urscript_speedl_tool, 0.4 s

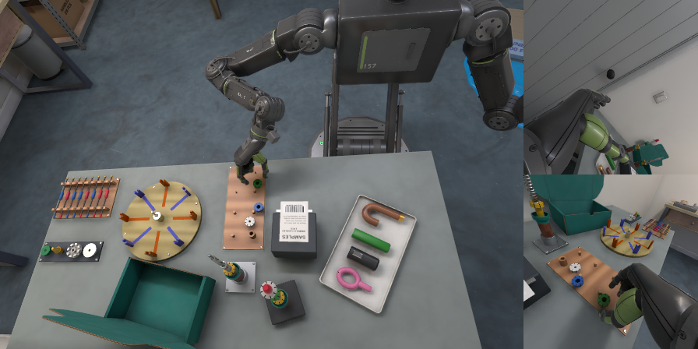R -160 828 416, 13 91 -39, -96 1 -28, 28, tips 15 17 124, 15 76 125, 7 43 74, -10 40 66, -21 39 59. L 577 591 353, -92 -8 -37, -36 -12 92, 96, tips 15 12 123, 21 -106 124, 4 -106 125, -13 -107 122, -28 -104 102. Base. Camera 878, -15 88 45, 99 17 0

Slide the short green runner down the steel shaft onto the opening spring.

speedl(in_tool([-0.008, 0.003, 0.046, 0.00, 0.00, 0.00]), a=5) # right
rq_move(212) # right
set_thumb([0.000, 0.014, 0.000]) # right
set_index([0.000, -0.016, 0.000]) # right
set_middle([0.000, 0.000, 0.000]) # right
set_ring([0.000, 0.000, 0.000]) # right
set_little([0.000, 0.000, 0.000]) # right
speedl(in_tool([0.000, 0.000, 0.000, 0.00, 0.00, 0.00]), a=5) # left
rq_move(0) # left
set_thumb([0.000, 0.000, 0.000]) # left
set_index([0.000, 0.000, 0.000]) # left
set_middle([0.000, 0.000, 0.000]) # left
set_ring([0.000, 0.000, 0.000]) # left
set_little([0.000, 0.000, 0.000]) # left
set_base([0.000, 0.000, 0.000])
